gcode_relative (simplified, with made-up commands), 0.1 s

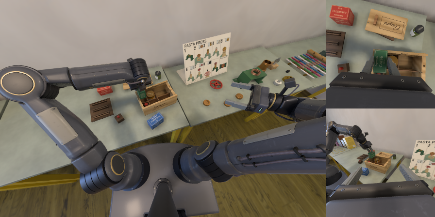R 311 -332 274, 57 80 -21, 80 -59 -6, 110. L 480 91 163, 42 17 -89, 36 -93 0, 39. Base. Camera 39 -7 649, 50 -5 -86, -9 -100 0

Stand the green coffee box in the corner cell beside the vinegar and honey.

T2 G91 G1 X0.2 Y0.2 Z-7.1 A0.0 B0.0 C0.0 S36.5
